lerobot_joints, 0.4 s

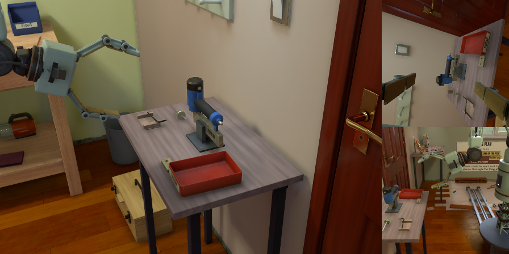R joints -39 46 135 38 -67 -89, 753 336 247, 91 1 -41, -41 0 -91, 176. Torso joints 164. Base. Camera 538 -681 672, 32 81 -48, 92 -38 -3
{"j1.pos": -38.9, "j2.pos": 45.5, "j3.pos": 135.4, "j4.pos": 38.3, "j5.pos": -66.9, "j6.pos": -89.3, "grip.pos": 100, "t1.pos": 163.8, "forward.pos": 0.0, "left.pos": 0.0, "turn_left.pos": 0.0}

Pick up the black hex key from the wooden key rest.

{"j1.pos": -42.1, "j2.pos": 50.7, "j3.pos": 129.6, "j4.pos": 40.5, "j5.pos": -66.3, "j6.pos": -89.8, "grip.pos": 77, "t1.pos": 163.7, "forward.pos": 0.0, "left.pos": 0.1, "turn_left.pos": 0.0}
